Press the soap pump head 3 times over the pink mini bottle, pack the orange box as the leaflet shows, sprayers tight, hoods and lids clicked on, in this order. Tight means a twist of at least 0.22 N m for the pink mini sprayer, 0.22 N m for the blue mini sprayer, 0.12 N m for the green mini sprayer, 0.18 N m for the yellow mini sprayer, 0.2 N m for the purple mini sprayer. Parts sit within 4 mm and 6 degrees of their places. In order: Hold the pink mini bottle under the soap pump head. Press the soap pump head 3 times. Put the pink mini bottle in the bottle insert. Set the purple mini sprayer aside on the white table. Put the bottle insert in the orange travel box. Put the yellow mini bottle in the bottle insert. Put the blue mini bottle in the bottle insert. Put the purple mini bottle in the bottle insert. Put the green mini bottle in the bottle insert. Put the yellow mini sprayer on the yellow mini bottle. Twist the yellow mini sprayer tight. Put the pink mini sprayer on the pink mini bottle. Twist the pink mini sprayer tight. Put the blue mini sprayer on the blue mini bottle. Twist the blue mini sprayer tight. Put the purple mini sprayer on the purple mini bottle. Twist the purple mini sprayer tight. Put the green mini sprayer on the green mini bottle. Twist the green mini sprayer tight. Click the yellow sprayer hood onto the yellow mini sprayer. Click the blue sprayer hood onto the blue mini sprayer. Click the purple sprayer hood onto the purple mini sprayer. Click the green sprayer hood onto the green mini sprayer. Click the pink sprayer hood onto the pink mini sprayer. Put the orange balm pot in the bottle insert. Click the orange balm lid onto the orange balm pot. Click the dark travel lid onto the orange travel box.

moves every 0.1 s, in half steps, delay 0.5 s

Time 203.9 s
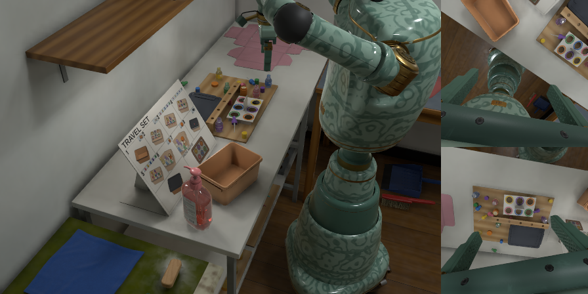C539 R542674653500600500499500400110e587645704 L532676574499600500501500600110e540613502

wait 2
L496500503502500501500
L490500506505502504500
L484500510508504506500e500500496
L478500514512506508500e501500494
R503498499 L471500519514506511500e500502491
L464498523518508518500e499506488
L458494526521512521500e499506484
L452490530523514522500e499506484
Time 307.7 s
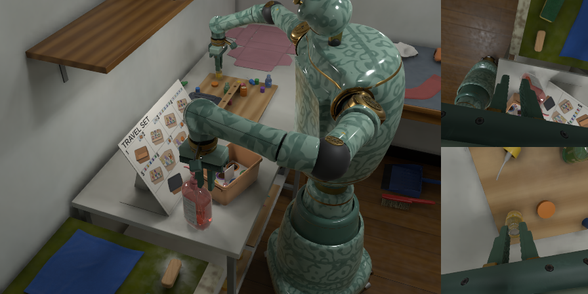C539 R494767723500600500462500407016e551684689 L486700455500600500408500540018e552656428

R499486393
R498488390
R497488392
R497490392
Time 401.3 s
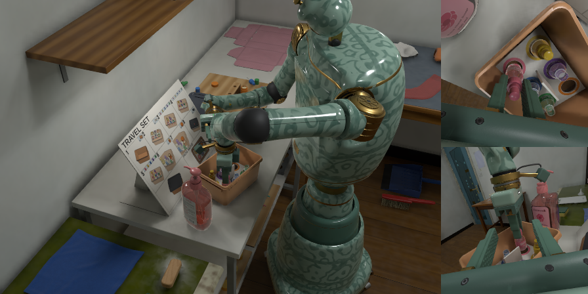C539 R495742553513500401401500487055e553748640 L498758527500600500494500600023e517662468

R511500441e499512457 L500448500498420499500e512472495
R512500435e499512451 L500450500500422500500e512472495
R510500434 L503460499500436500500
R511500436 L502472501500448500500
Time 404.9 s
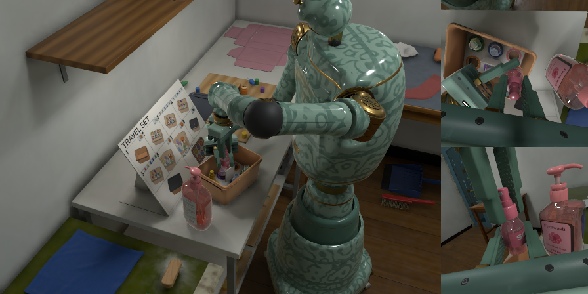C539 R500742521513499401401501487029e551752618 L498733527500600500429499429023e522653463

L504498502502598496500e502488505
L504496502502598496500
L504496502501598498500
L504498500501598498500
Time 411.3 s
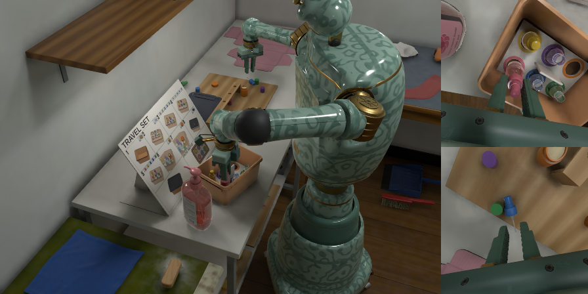C539 R530768715500600498409499458019e593716679 L498758527500600500539500592023e517664469

R502512501 L503508499
R502520501500502500500 L504516497501500498500
R502528501 L504520497
R502532501500502500500 L504526497
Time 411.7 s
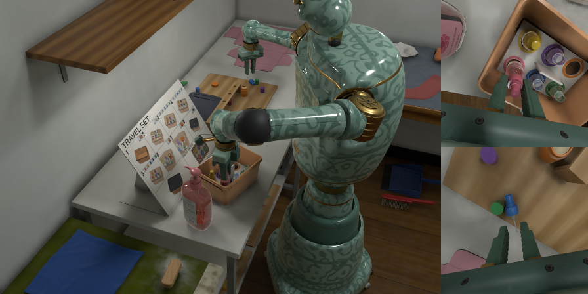C539 R531770716499600500409499458019e593717679 L498758527500600500539500592023e517664469

R500534500 L501530498498500499500
R500528500 L501530498
R500520500 L502526501
R502512501 L502518501
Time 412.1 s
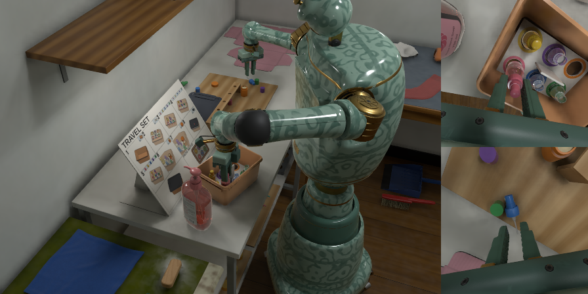C539 R531772716499600500409499459019e593718678 L499760527500600500539500592023e516665469

R502508501 L500512500
hold
hold
R501500498500500500481 L501502498500500500514
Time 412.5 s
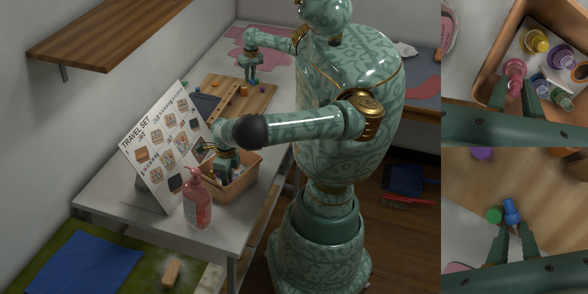C539 R531779716500600500409500460019e592721677 L499766526502600499539500592023e515670470

L501502498500500500506
hold
hold
hold
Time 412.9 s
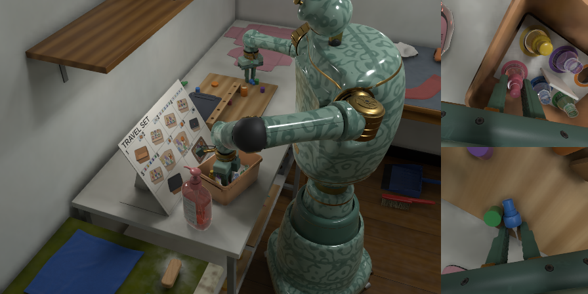C539 R531781716500600500409500460019e591722676 L499769527501600499539500592023e515672470

hold
hold
hold
L500498500
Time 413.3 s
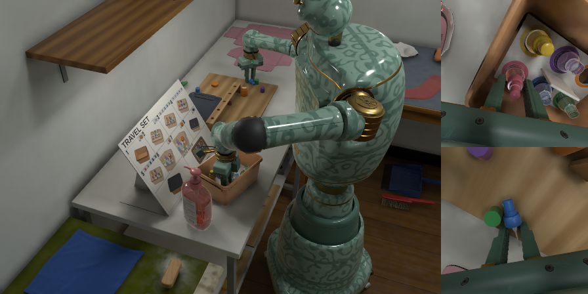C539 R531781716500600500409500459019e591722676 L499769526501600499538500592029e515672470

L500492500
L500486500
L500474500
L500462500
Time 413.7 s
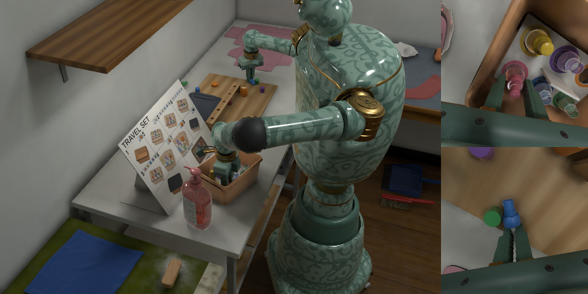C539 R531781716500600500409500459006e592722676 L499769526501600499539500592029e515672470

L500458500
L500460500
L500470500
L502480501
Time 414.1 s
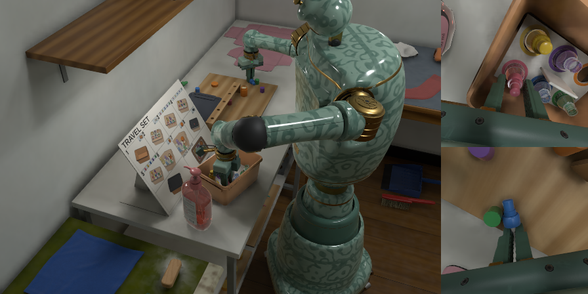C539 R531781716500600500409500459006e592722676 L499768526501600499539500592029e515671470

L500490500
hold
hold
hold
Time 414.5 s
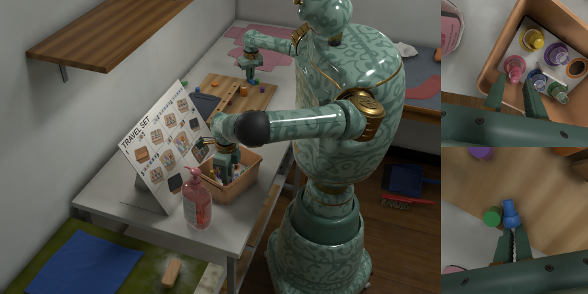C539 R531781716500600500409500459006e591722676 L499758526501600499538500592029e517664468

R500490500 L502496501500490500500
R500478500e501496503 L502490501500478500500
R501458498496500498500e500486509 L500482500500460500500
R501442494494500499500 L501478498499444502503
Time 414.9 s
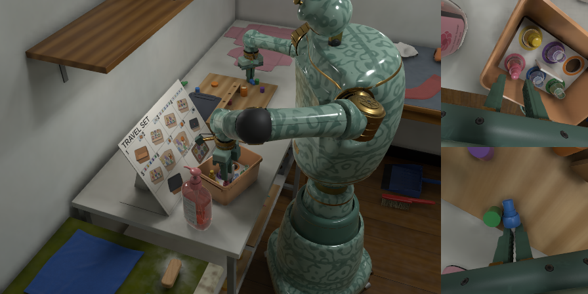C539 R531781716500600500409500460006e591722676 L499756526501600499539500592029e517663468

R500434482488502497500 L502474501497430501500
R498436463482504496500 L503474504497420501500
R494452439478504496500 L503476504499418502500e504488495
R491468418476504495500 L505480504499416502500
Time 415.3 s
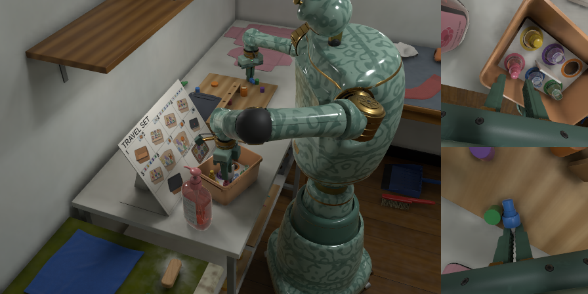C539 R531778716500600500409500460006e592720677 L499755527501600500527500596029e517663467

R491480400474504494500 L505482507497416501500
R489486390471504495500e504484506 L505484507498416499503
R489490386471504495500e501492503 L505484507500416500500
R490490384471504495500e498492504 L505484507499416502500
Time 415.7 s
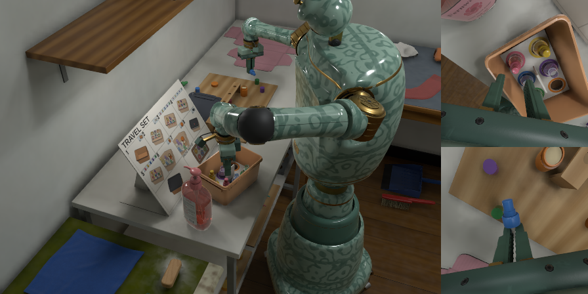C539 R531765710501600490408497462006e594712681 L499750527501600499473501596032e518660466

R491488387471504495500e496494505 L505484507497416501500
R491488387472504493500e492500503 L505484507497416501500
R489488386472504493500e488502503 L505484507499416502500
R488486387471504495500e484506501 L506484505499416502503
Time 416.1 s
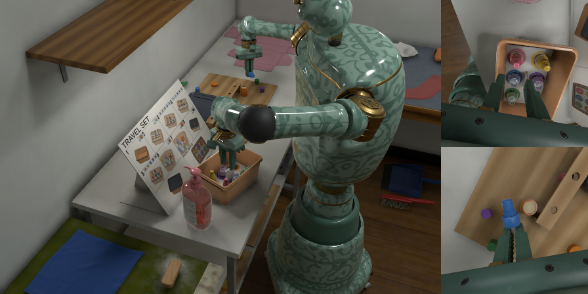C539 R528761692503597475407494465006e595708683 L500746528501600500426501567034e518660466

R489486386471504495500e482510500 L505484507499416502500
R488486387472504493500e479516498 L505484507497416501500
R488486387472506493500e475520497 L505484507498416499500
R488486387472506493500e474524494 L505484507500416500500
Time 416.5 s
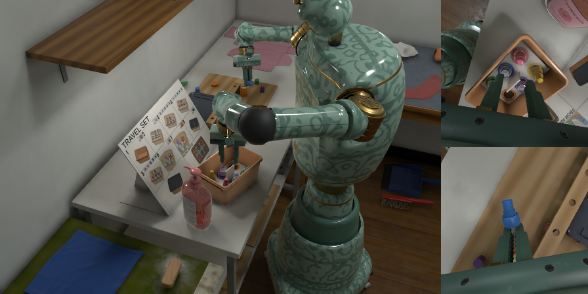C539 R525759667506590456405492469006e594707683 L501743530501600500400501510035e519660465

R490486388472504493500e471528490 L505484507499416502500
R489486390474504494500e467534486 L505484507497416501503
R486486391474504494500e467542482 L507484508497416501500
R486484391472504493500e466548474 L505484507499416502500
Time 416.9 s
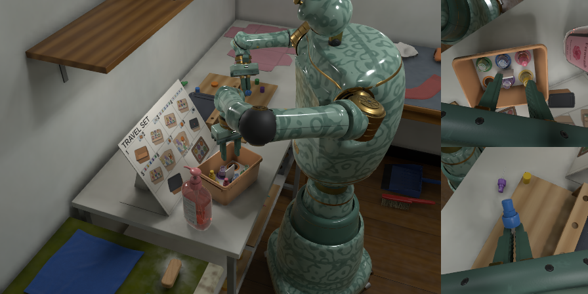C539 R522756640509578438404490474006e588710684 L502739532501600499419500442038e519661465

R487484389472504493500e466554465 L505482507499416502500
R487484389474504494500e467562457 L505482507500416500500
R486484391474504494500e470566448 L505484507500416500500
R485484393473504491500e472566439 L505484507499416502503
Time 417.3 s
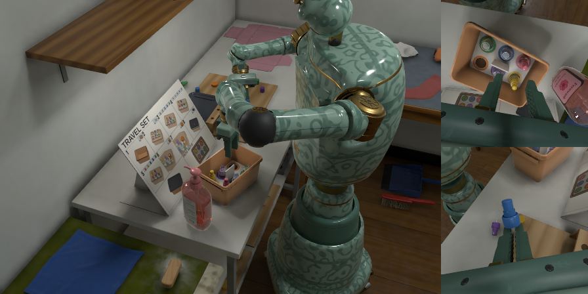C539 R519753616511564424403491479006e580717681 L504736533501600500470500405041e518662465

R486484391473504491500e472566431 L505484507497416501500
R488484392475504492500e475562423 L506484505498416499500
R485484393475504492500e478558418 L505484507500416500500
R486484391475502492500e478552412 L505484507499418502500
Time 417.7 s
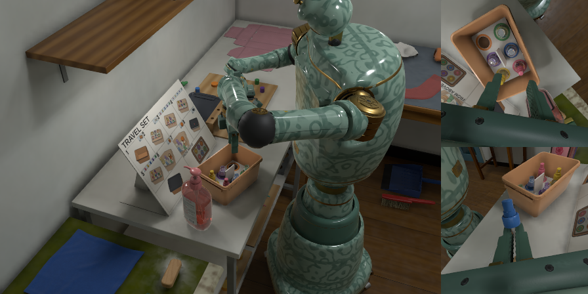C539 R516750592512547413402492482006e573730672 L505732535500600500533500405041e518663465

R485484393475502492500e481548406 L505486507499426502500
R486484395475502492500e486540404 L505488504500436500500
R488486405477502493500 L503492504500454500500
R491488418480502495500 L502494501500472500500
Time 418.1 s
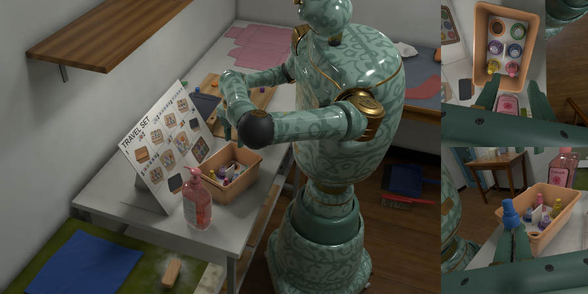C539 R513747571513531406401495485006e568740661 L506729536500600500578499437044e518664465

R493492441487502496500 L504496502500486500500
R496496462493502496500 L502498501
R497496483496502498500
R498498495
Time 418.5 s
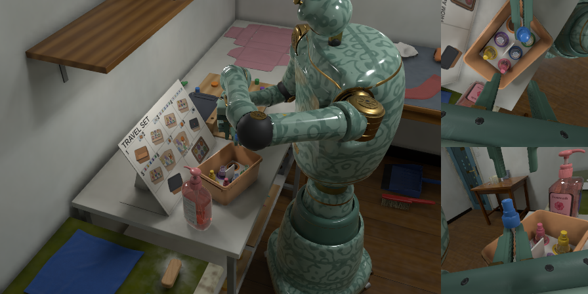C539 R510744548514512402401498486006e563750641 L507726538500600500599500489044e517666466

hold
hold
L501504503
L500510504499500497500
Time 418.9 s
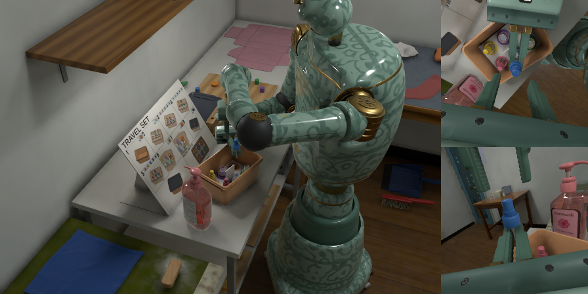C539 R509742534513500401401500487006e561753629 L507725538500600500600500503044e517666466

L500518504500500496500
L500526504500500496500
L501532503
L501534503
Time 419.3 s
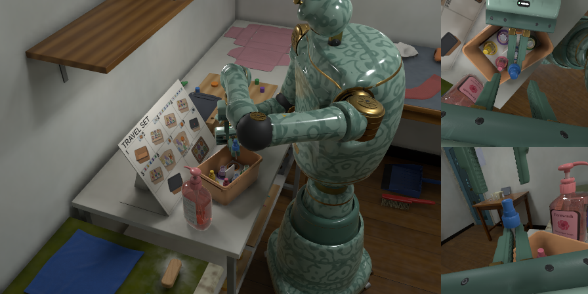C539 R508742534513500401401500487006e561753629 L507725538500600500600500502044e517666466

L502530501500500500500
L502524501
L500516500
L500508500
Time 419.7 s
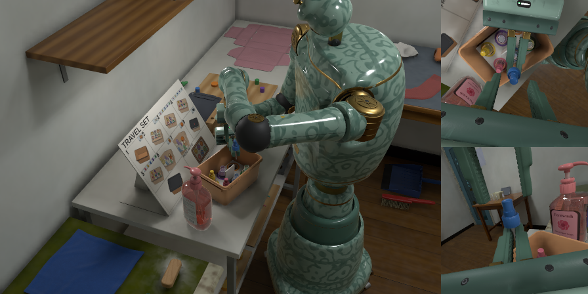C539 R508742534513500401401500487006e561753629 L507730539503600499600497502044e516670467

hold
hold
L503500499500500500460
L503500499500500500460
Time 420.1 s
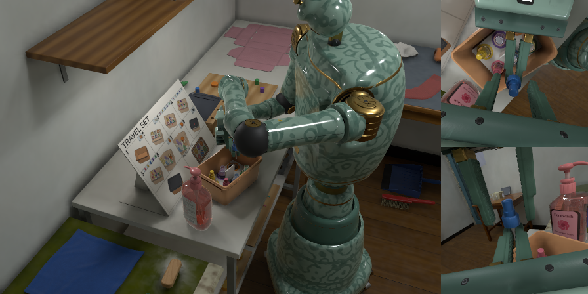C539 R508742534513500401401500487006e561753629 L507736539503600499600497502044e516673468

L500500500500500500466
hold
hold
hold
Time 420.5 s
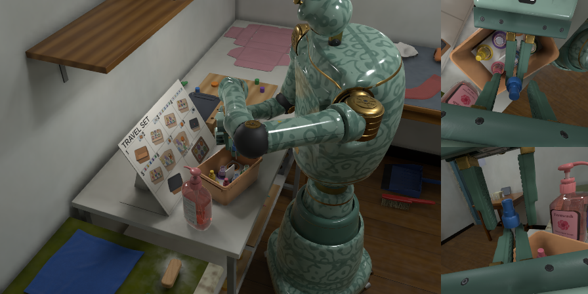C539 R508742534513500401401500487006e561753629 L507737539503600499600497502044e516674468

R503498499500500500516
hold
hold
R500500500
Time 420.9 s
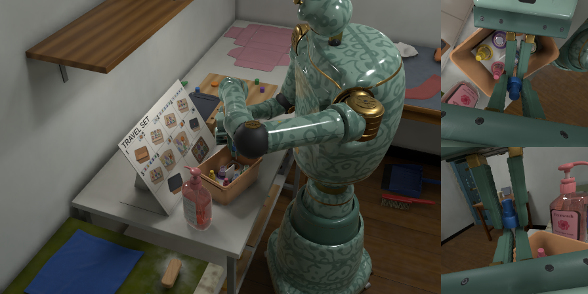C539 R508742534513500401401500487006e561753629 L507737539503600499600497502023e516674468

R500500504
R500500509
R498500519499500502509
R496498531e505498518
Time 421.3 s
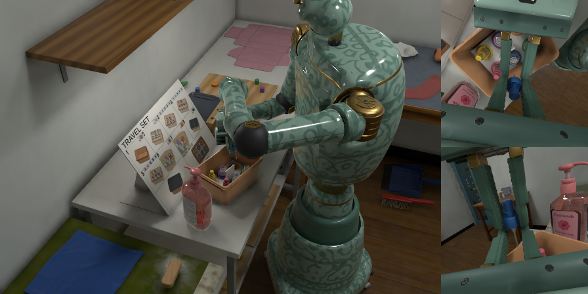C539 R509742534513500401401500487022e561753629 L507737539503600499600497502022e516674468

R493498546500500500512e505496527 L502500501
R493500556e504492538 L503506499
R492500567500500500513e504486546 L501516498
R492498572e503484548 L501526498
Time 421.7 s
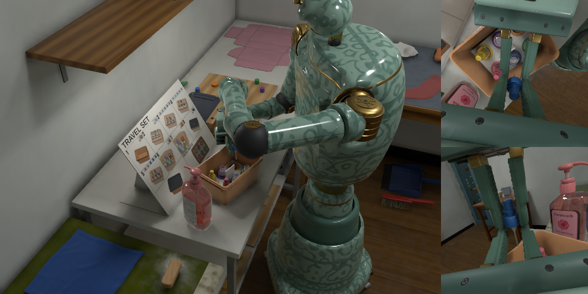C539 R508742535513500401401500487022e561753630 L507737539503600499600497502022e516674468

R492498567e503484544 L501532498501500503500
R493500561e501484538 L501540498
R494500548e501486530 L502542496501500503500
R496498531e500492518 L502536496500500504500
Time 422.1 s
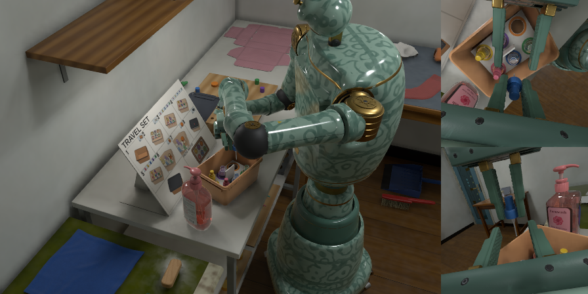C539 R507742544513500401401500487042e562752635 L507738539503600499600497502022e516674468

R498498517 L502528496
L503518499
L502510501
hold
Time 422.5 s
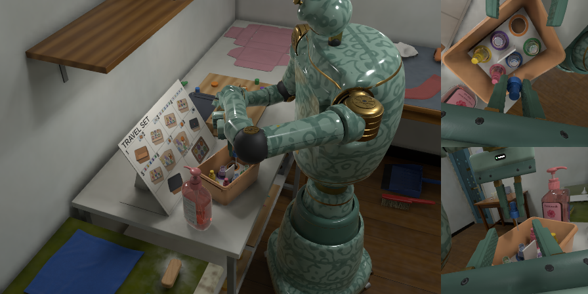C539 R505742561512500401401500488055e564748647 L507746538502600500600498502022e516680467

hold
hold
L501502498
L503506499
